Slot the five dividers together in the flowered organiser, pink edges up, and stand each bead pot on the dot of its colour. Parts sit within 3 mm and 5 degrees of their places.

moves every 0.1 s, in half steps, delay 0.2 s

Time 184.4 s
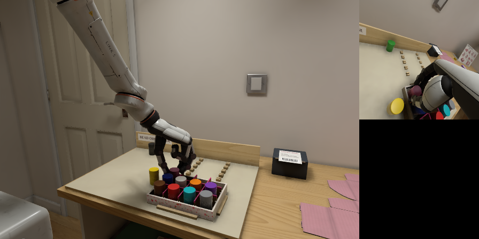C513 R491585424500600499594500535033t521538676i534593678m509593678r486560580l469559572e427438355

R500496500t500499500i500503500m500503500r500498510l501498507
R499476502t500496500i500504500m500504500
R501458509501504498500m500504500r500499506l501500502
R510458539501516498500r500500503l501500502
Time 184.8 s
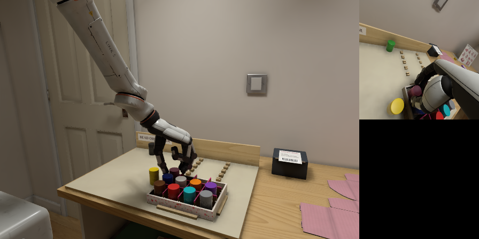C513 R491583425500600499594500535041t521535676i534598678m509598678r486557590l469556580e426438354

R517474572500528500500r500500502l500500502
R521490596499534502500l500500503
R523498603500538500500r500500501
R523498603500538500500
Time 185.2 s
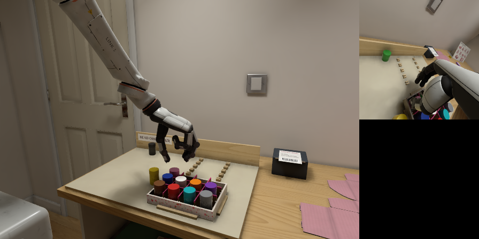C513 R494577439500600500599500517046t521533676i534600678m509600678r486557593l469556583e426442361

R524498602501536498500
R521498592501534498500
R519498585501532498500
R519496579501528498500
